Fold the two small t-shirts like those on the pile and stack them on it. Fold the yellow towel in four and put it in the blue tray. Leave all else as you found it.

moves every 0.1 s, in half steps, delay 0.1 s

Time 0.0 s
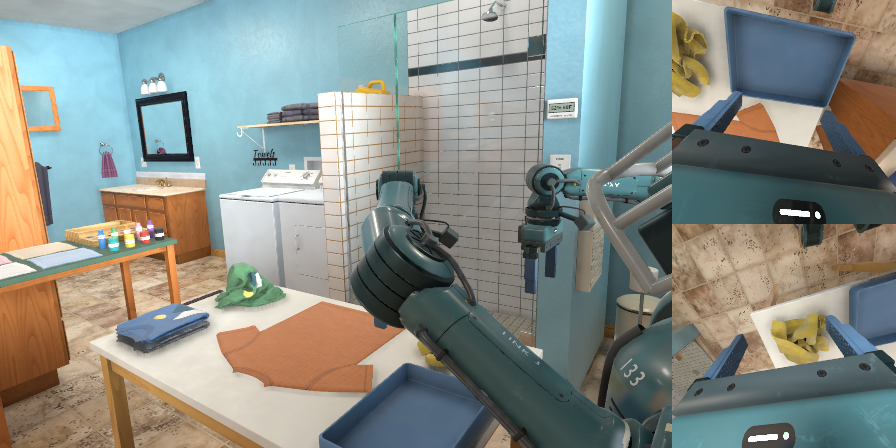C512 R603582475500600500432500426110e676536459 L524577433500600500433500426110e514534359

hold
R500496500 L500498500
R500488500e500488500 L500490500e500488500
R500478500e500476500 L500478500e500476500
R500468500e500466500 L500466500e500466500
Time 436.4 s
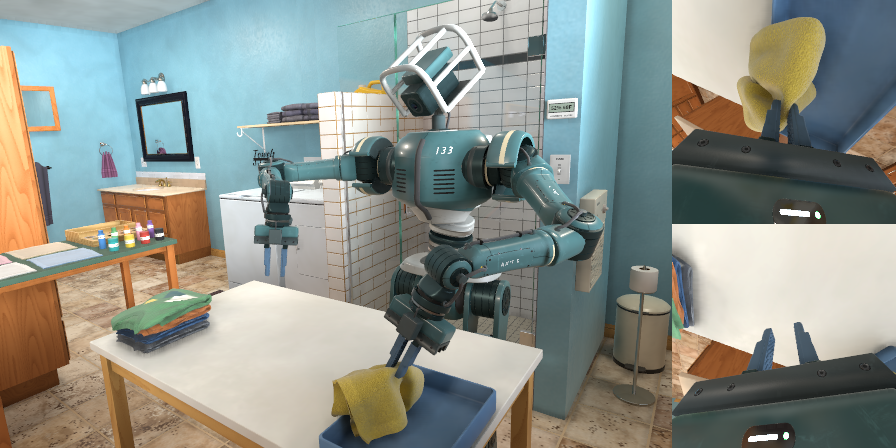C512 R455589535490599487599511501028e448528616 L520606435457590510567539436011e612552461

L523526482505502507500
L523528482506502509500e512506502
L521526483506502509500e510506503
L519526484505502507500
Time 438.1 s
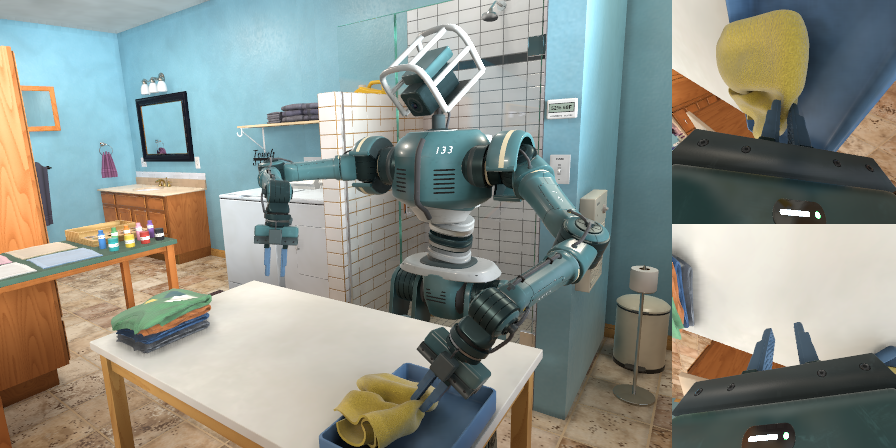C512 R455589535490599487599511501028e448528616 L530617428448584518560551438011e616557464

L519526484495498493500
L519526484495498493500
L514520488495500493500
L509514494
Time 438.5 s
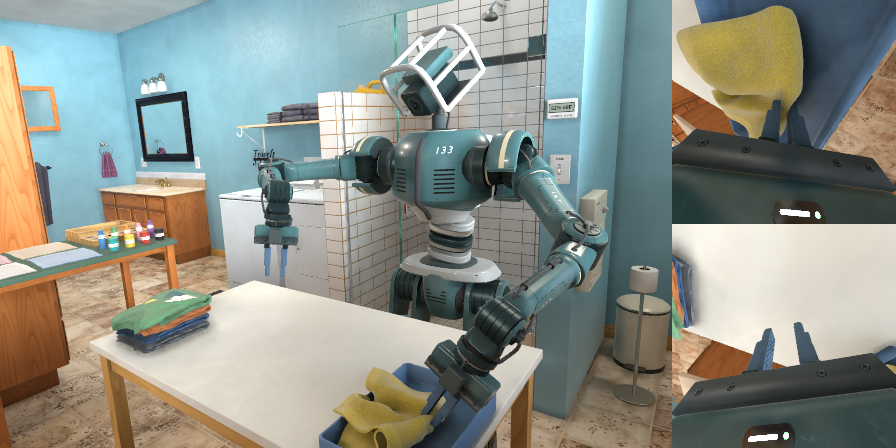C512 R455589535490599487599511501028e448528616 L534623425452586515563546437011e616558464

hold
hold
hold
L502500499500500500509
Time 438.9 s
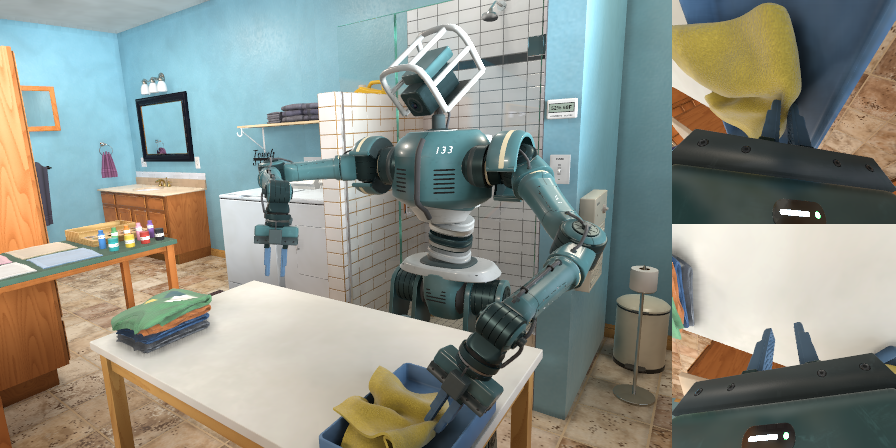C512 R455589535490599487599511501028e448528616 L535624424453587514563544437011e616558464

L503498497
L503496497500500500510
L503494497500500500507
L503494497500500500507
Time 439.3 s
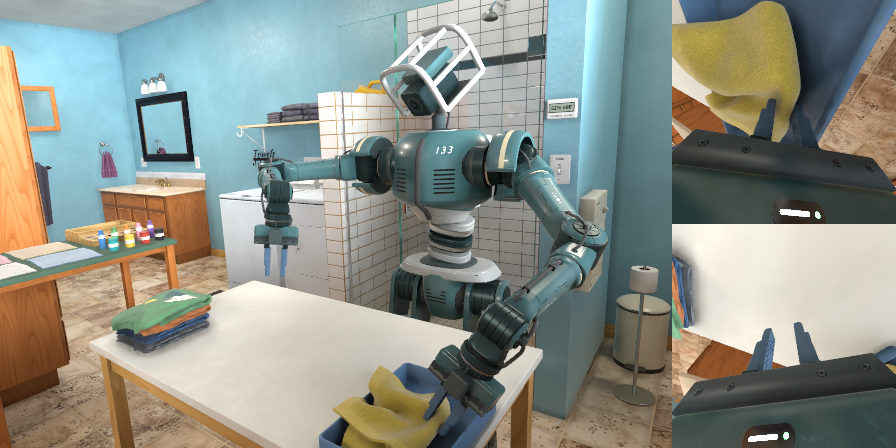C512 R455589535490599487599511501028e448528616 L535624424453587514563544437023e616558464

L503496497
L502498499500500500509
L502498499
hold
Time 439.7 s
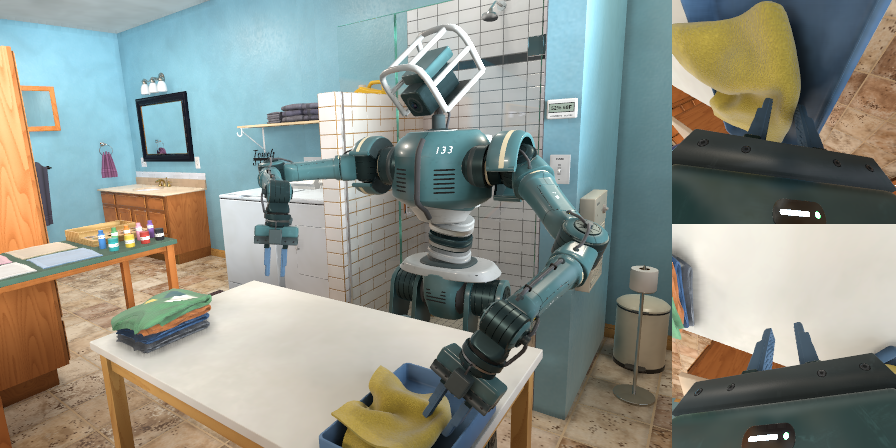C512 R455589535490599487599511501028e448528616 L536623423453587514563544437032e616558464

L502492499497498497500
L504482499493498494500
L506468500492496490500
L508460499492496490500
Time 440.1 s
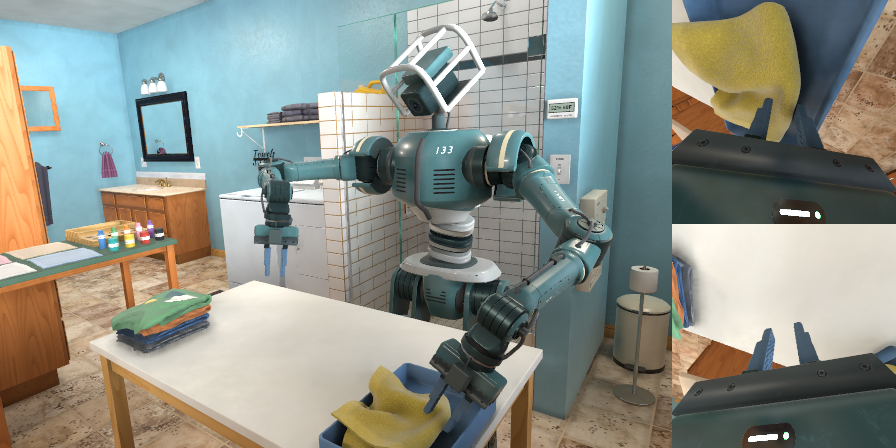C512 R455589535490599487599511501028e448528616 L536620423456589511565541436032e618557463

L508458499492498490500
L508460499491500488500
L503468501492508490500
L499478503490518491497
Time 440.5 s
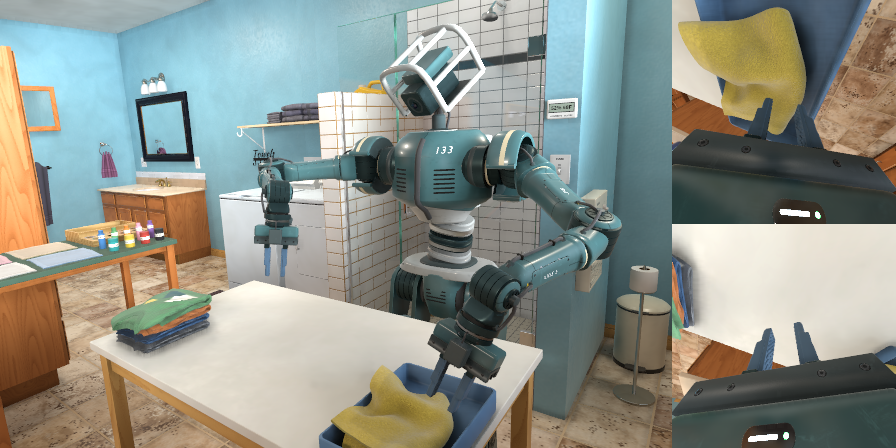C512 R455589535490599487599511501028e448528616 L538612423463593505569531434032e621552462

L497484503488526492500
L496488506486532491500
L492488507486534491500
L488490509486534493500e484484493
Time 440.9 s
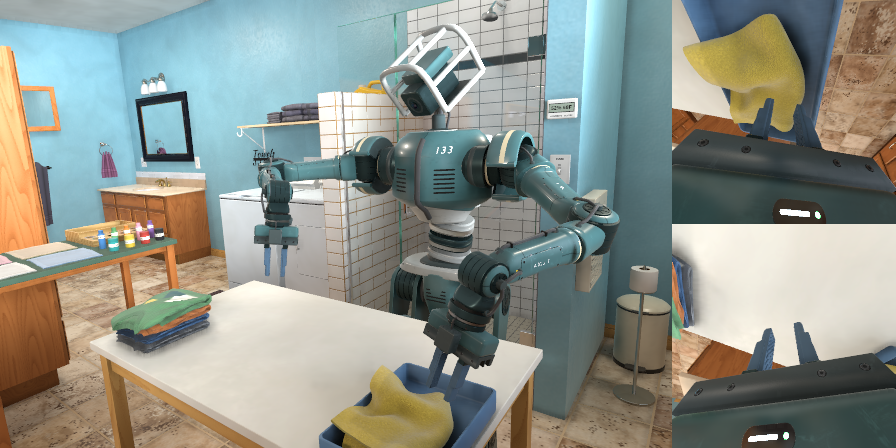C512 R455589535490599487599511501028e448528616 L537608424470595503555520419029e619549461

L487490510488534492500
L487492512488534492497
L486492512486532493500
L484492513486532493496
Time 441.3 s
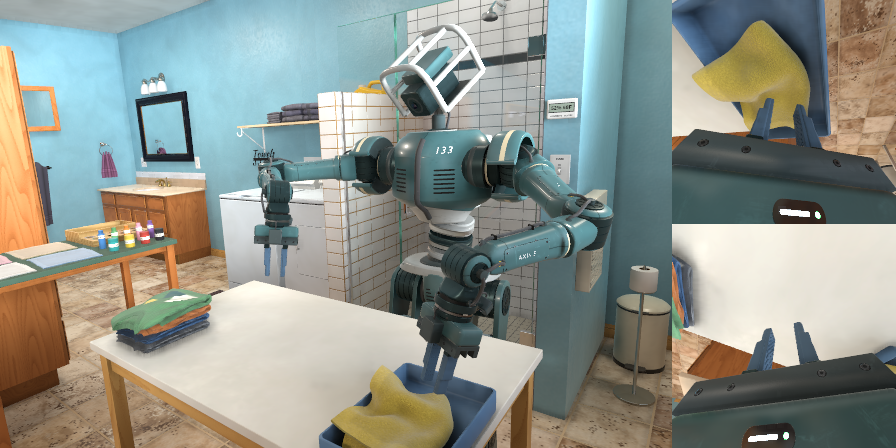C512 R455589535490599487599511501028e448528616 L535606426475597500534509406026e616547460

L484492513486534493500
L484492513486534493500
L484492513486532493500
L484494513486532493500
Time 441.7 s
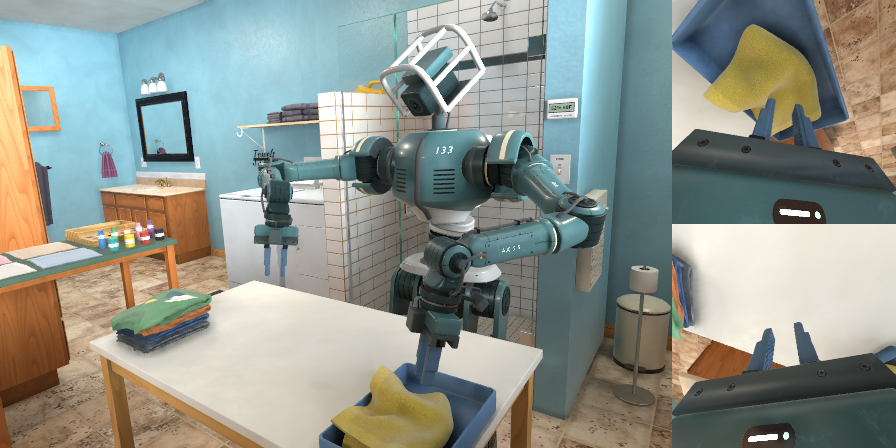C512 R455589535490599487599511501028e448528616 L531604429480598496510497401025e612545459

L486496512486532491500
L486494512487532490496
L487494512488534492500
L488494509486534493495
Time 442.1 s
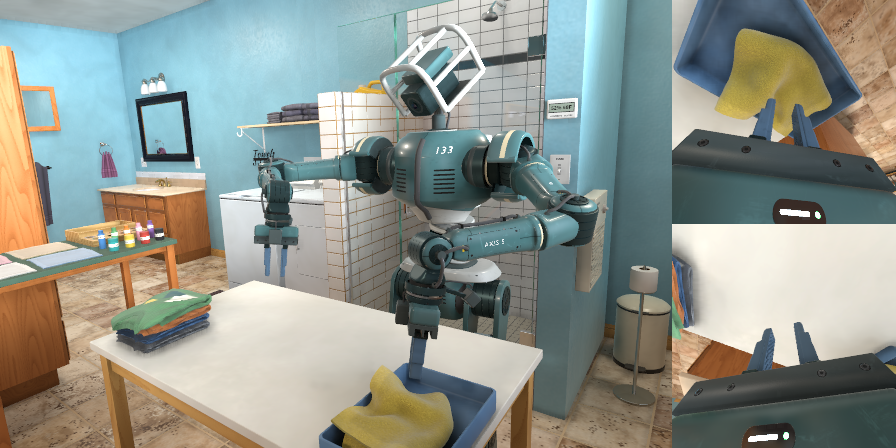C512 R455589535490599487599511501028e448528616 L528603431485598490485488402021e608544459

L490496508486532493500
L490496508488530492500
L493498505491520495500
hold
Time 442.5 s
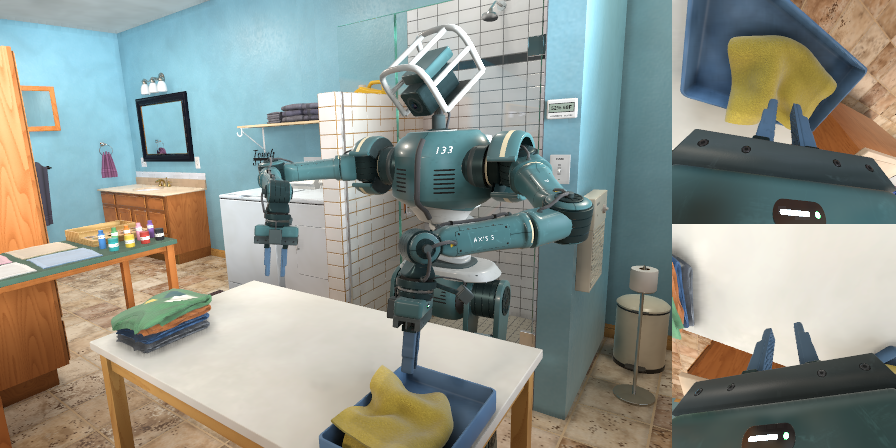C512 R455589535490599487599511501028e448528616 L526602433487598484462480410020e606543459

hold
hold
L504502500505484502503
L509504501509470505505e508498499
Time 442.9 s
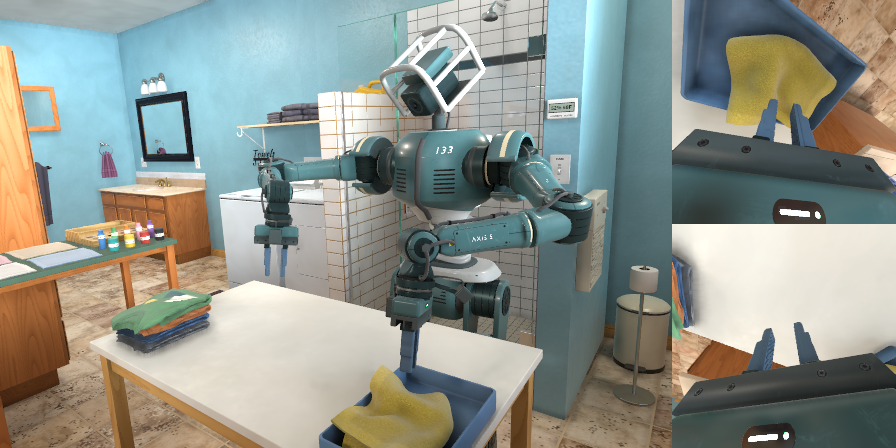C512 R455589535490599487599511501028e448528616 L526602433487598483462480410020e606543459

L512506502509462507500
L512504502509462505500
L513506501509464505500
L513506501509464505505
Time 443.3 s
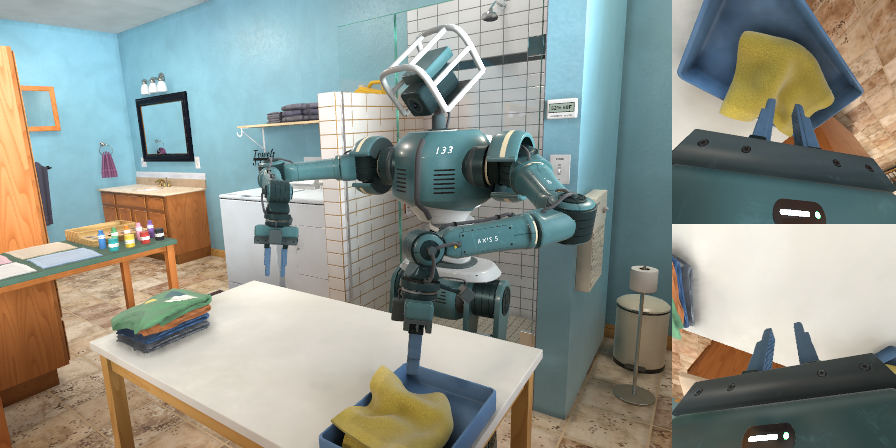C512 R455589535490599487599511501028e448528616 L528603433487598487488485402025e608543459

L516508502510464504500
L516506502511464506500
L516506502509464507500
L516506502509462505504
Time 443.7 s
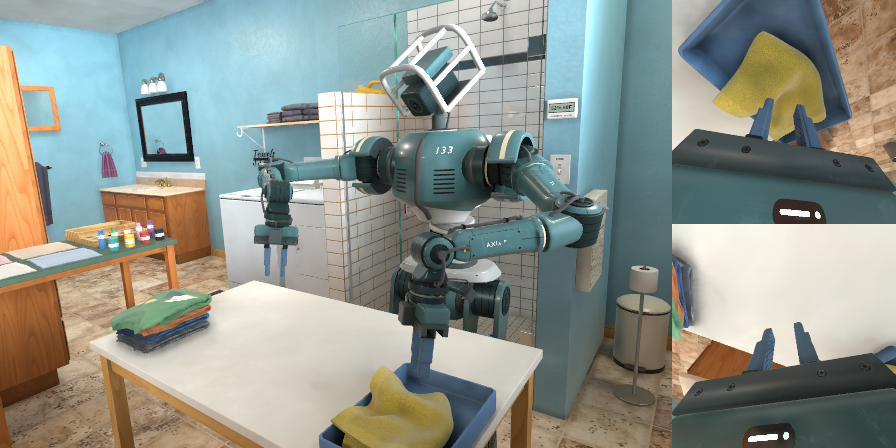C512 R455589535490599487599511501028e448528616 L531605434486599490516492402030e611545459

L516506502509464505500
L516508502509464505503
L518508501509464505500
L516506502509464505500
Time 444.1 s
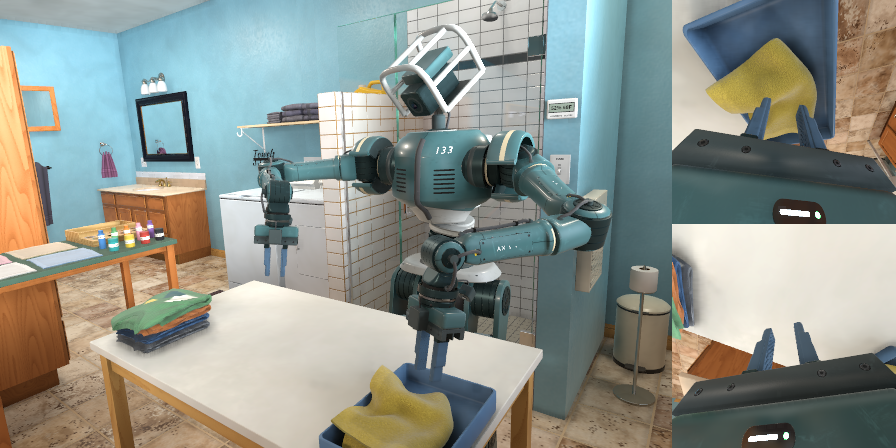C512 R455589535490599487599511501028e448528616 L535606434485599492543500409037e615547460

L514508503510464504500e518500501
L514510503510464504504
L513508501509464505500
L513508501509464505503
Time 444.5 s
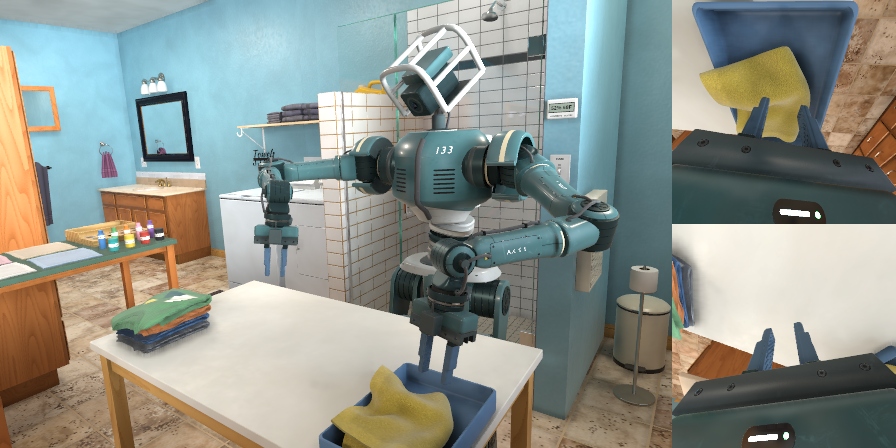C512 R455589535490599487599511501028e448528616 L538608435483598495565507425041e619548460

L512508502509464507500
L510510503509464507500
L509510501509464505500
L507510501509464505504
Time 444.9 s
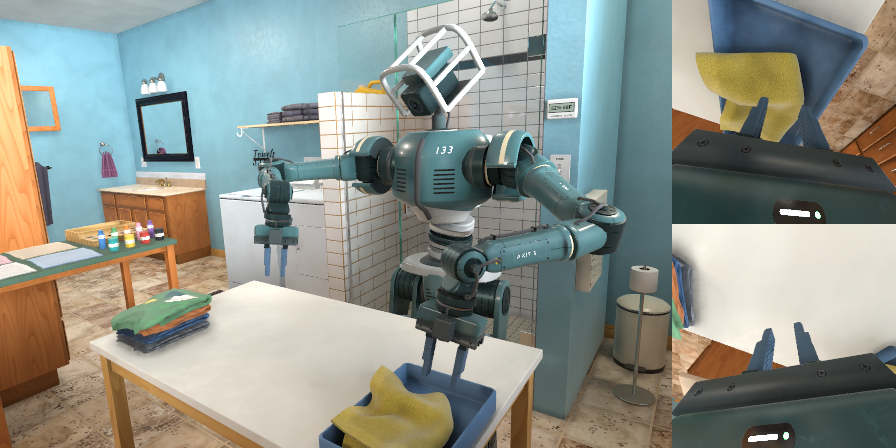C512 R455589535490599487599511501028e448528616 L541610435480598496583515446044e623549461

L504510500509464505500
L504512500509466505500
L502516499507476506500
L500522500503484507500
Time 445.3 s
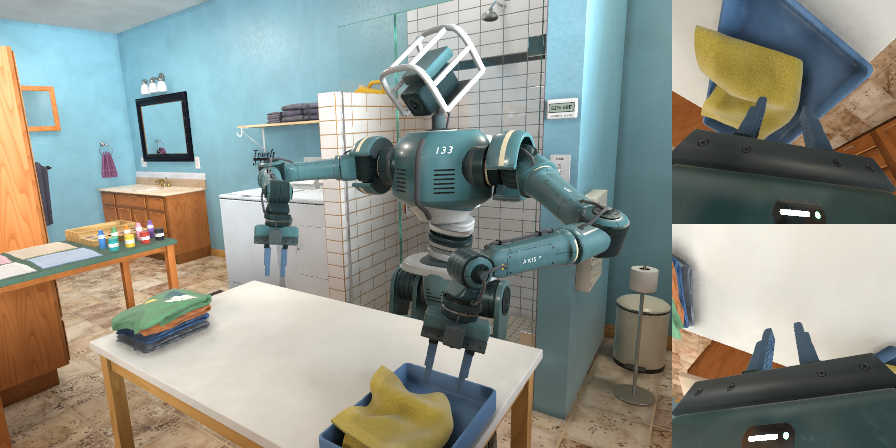C512 R455589535490599487599511501028e448528616 L542612435477597497593521470048e625551462

L500528500503488507500
L500530500503488507500
L500528500500488506500
L500522500500490506500
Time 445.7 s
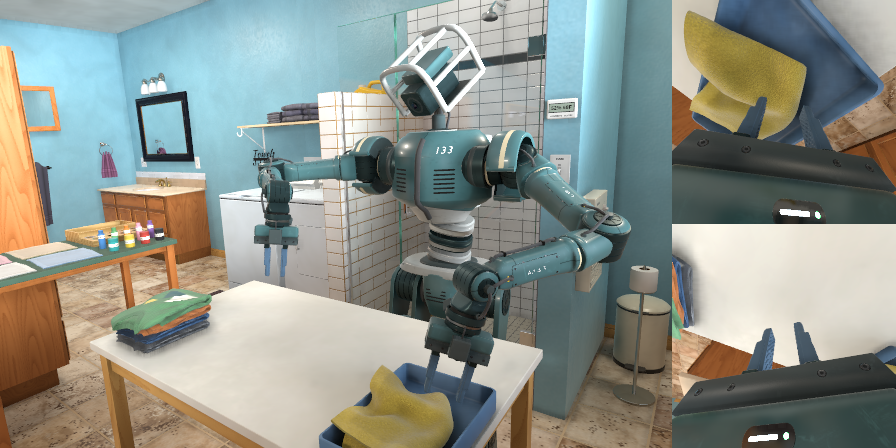C512 R455589535490599487599511501028e448528616 L542618435472596497594527479048e626554463

L500512500501494504500
L502504499501498502500
hold
L500500500
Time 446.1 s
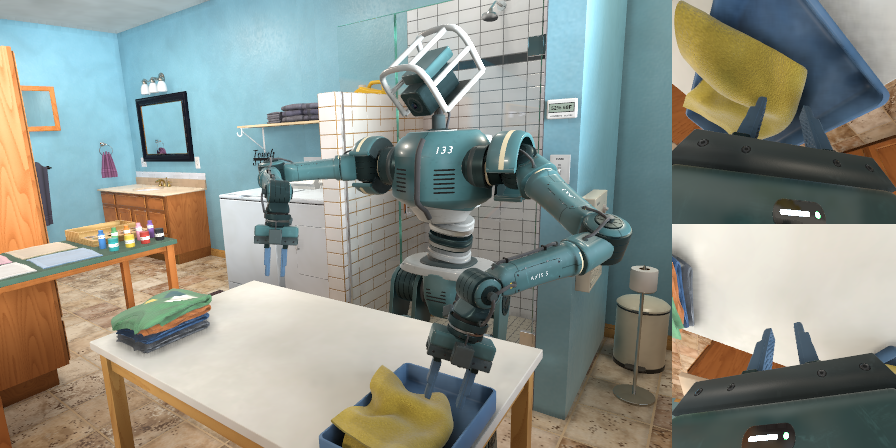C512 R455589535490599487599511501028e448528616 L542620435470595496594529483048e628556464

L498502501
L499508503
L500518504e497500499
L502524506
L501524504
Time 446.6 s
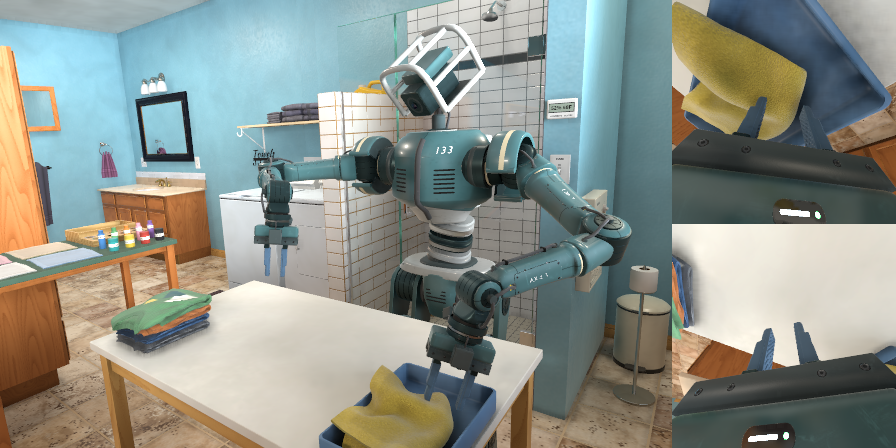C512 R455589535490599487599511501028e448528616 L542622436470595496594529483048e627556464

L502522506
L500518504
L499512503
hold
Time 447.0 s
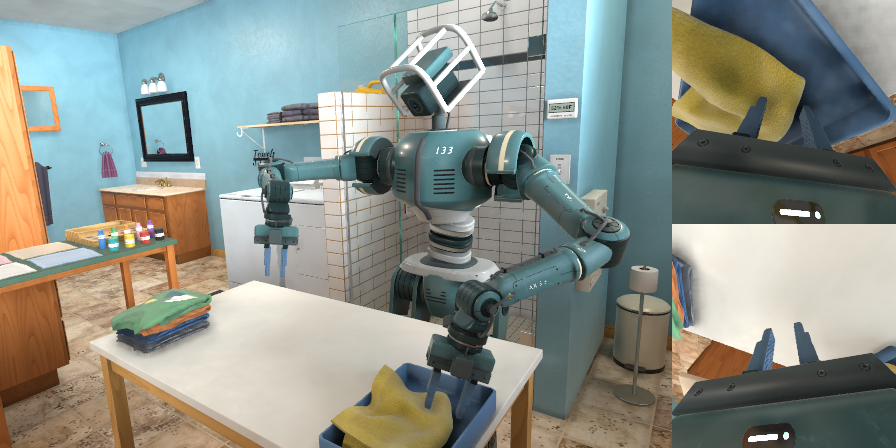C512 R455589535490599487599511501028e448528616 L542627437470595496594529483048e627557465

hold
hold
L498500501
L496500500500500500495
L494500500
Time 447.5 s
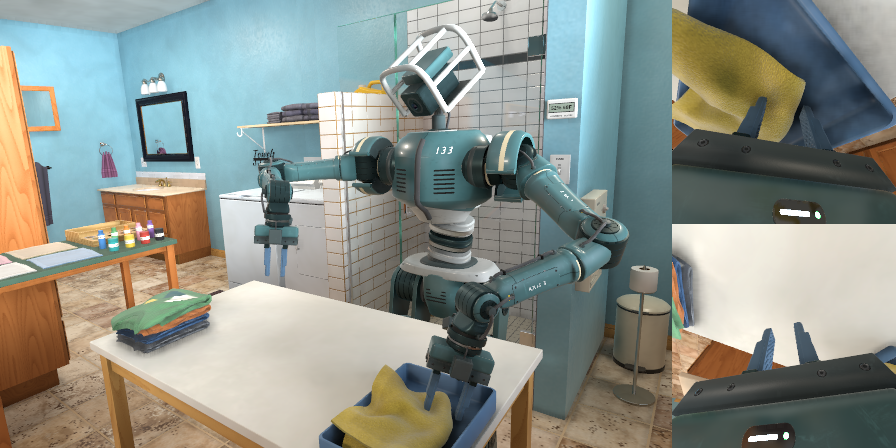C512 R455589535490599487599511501028e448528616 L541627437470595496594529483047e627558465

L494500500500500500494
L494498500
L494500500500500500494
L494500500
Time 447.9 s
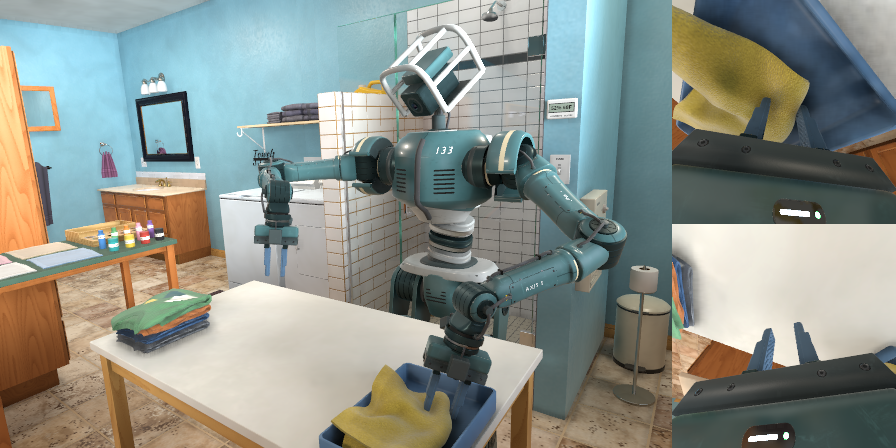C512 R455589535490599487599511501028e448528616 L540627437469595496594529483033e626558465

L494500500500500500495
L494500500
L494500500500500500494
L492500501
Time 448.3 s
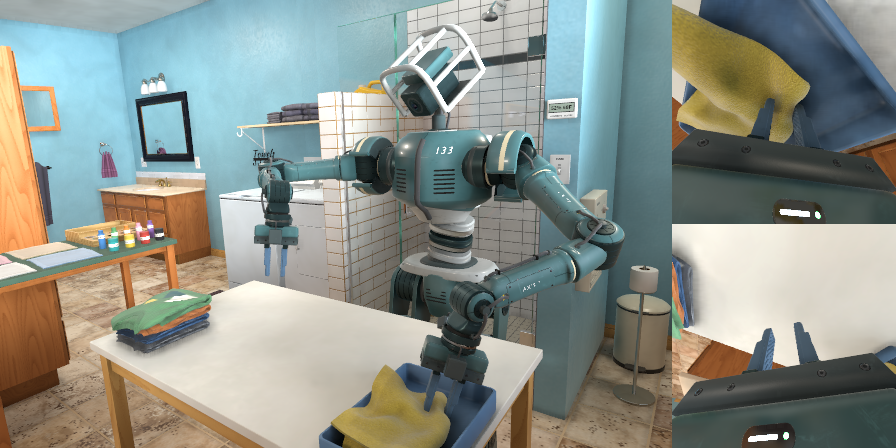C512 R455589535490599487599511501028e448528616 L539627437469595496594529483023e625558465

L492500501
R500500500 L494500500
L496500501
hold
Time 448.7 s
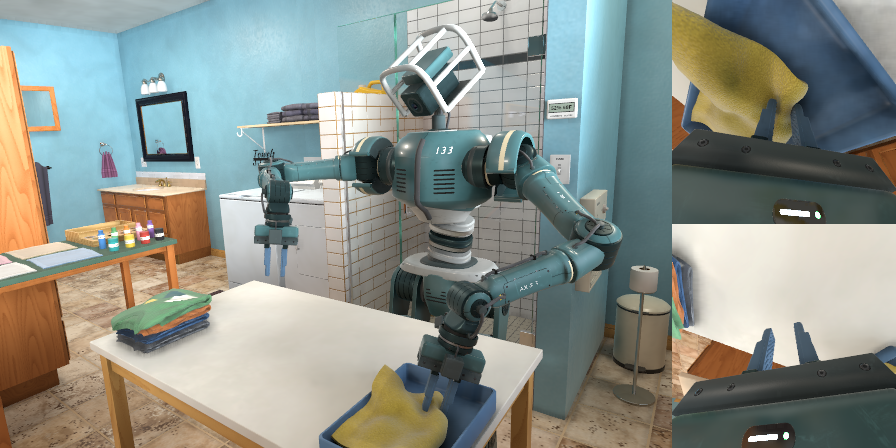C512 R455589535490599487599511501028e448528616 L538627437469595496594529483022e624558465

L498500501500500500490
L500500500500500500490
L500500500500500500490
L502502499500500500493
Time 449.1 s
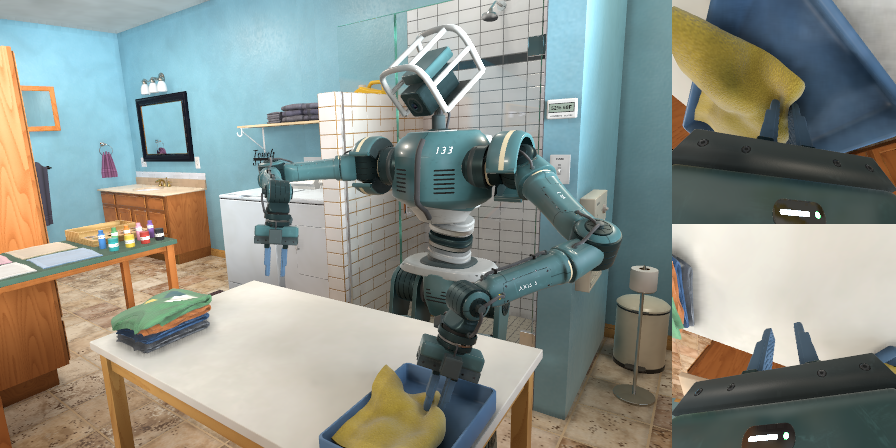C512 R455589535490599487599511501028e448528616 L537627437469595496594529483013e624558465

L500502500500500500493
L500502500500500500495
L500502500499498498495
L502502499501498497495
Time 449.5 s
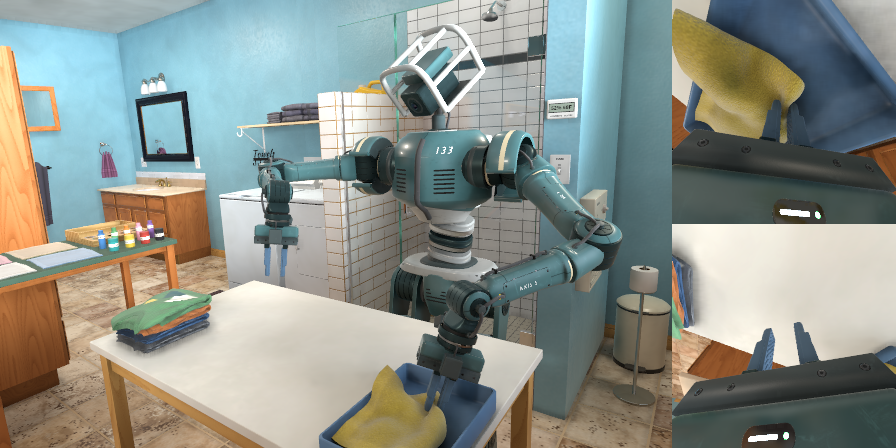C512 R455589535490599487599511501028e448528616 L537627437469595496594530482010e624558465

L502502499502500499500
hold
hold
L502496499499504496500
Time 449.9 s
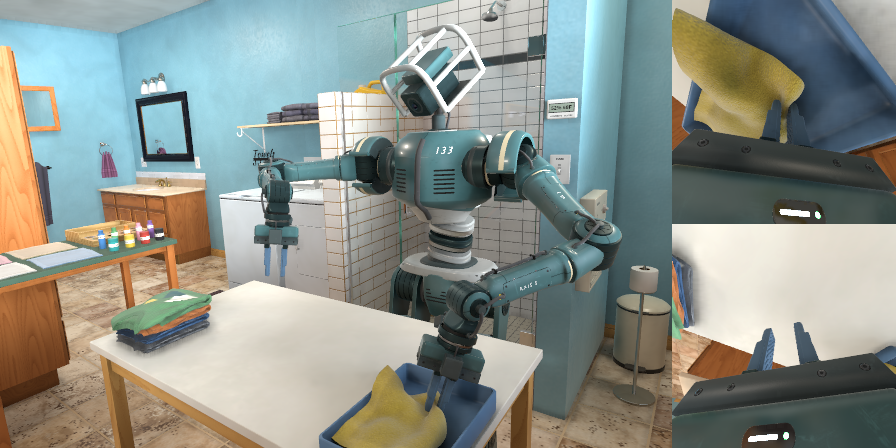C512 R455589535490599487599511501028e448528616 L538627437470595496594529483010e623558465

L504488499497510493500
L504486500496514491500
L506488500494516491500
L508492499495522493500
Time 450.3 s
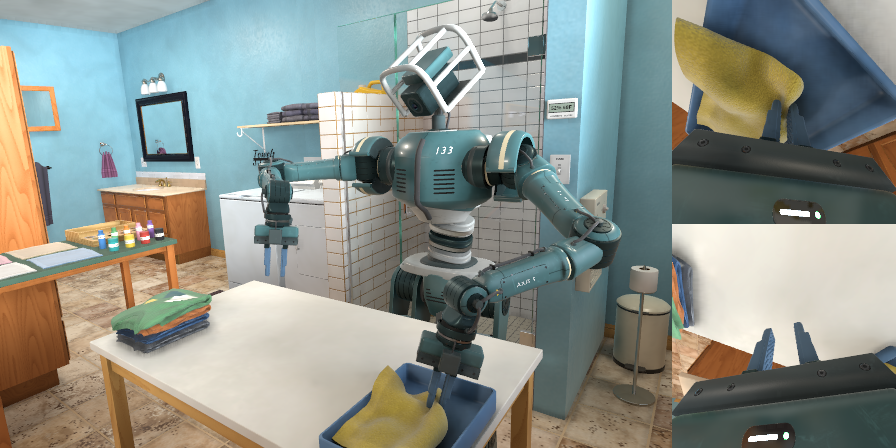C512 R455589535490599487599511501028e448528616 L539625437474597496594524475010e623557464

L513496499496528495500
L514498498496532495500
L517498500494534496500
L517500500494534496500
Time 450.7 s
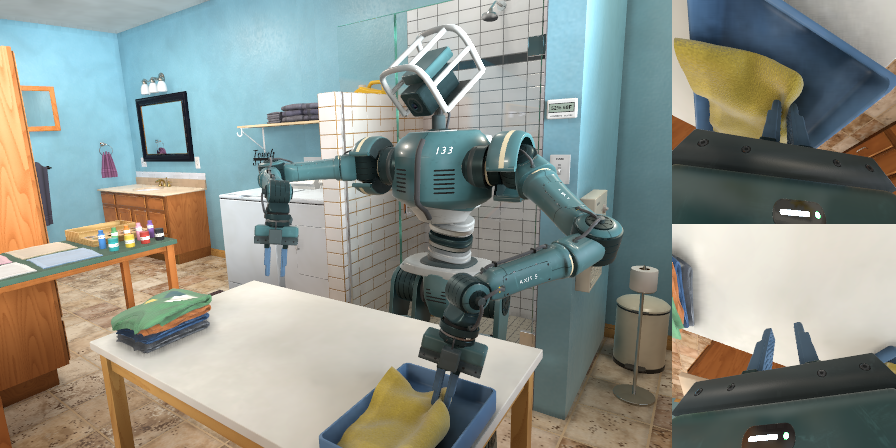C512 R455589535490599487599511501028e448528616 L541624437477597498587520456010e623556463

L517500500495534498500
L516500498497532497500
L513500499497532497500
L508502499497524497500
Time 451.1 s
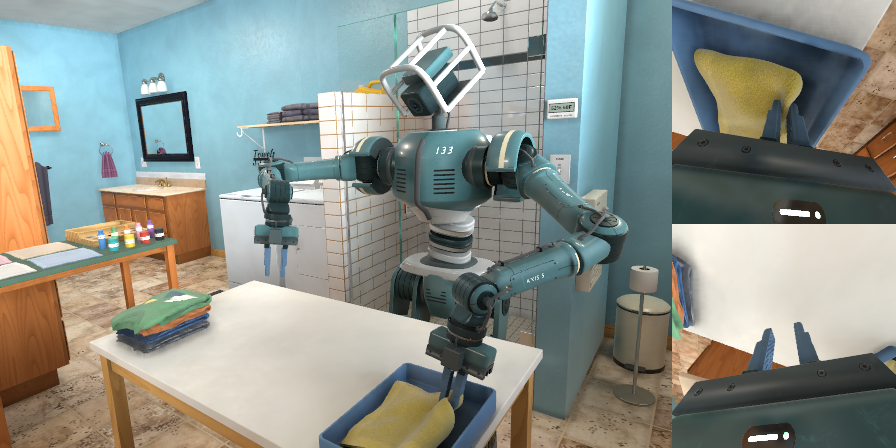C512 R455589535490599487599511501028e448528616 L545624437479598500575517436010e625554463

L506504498497514497500
L504506499497510497500
L503508501497510499500
hold
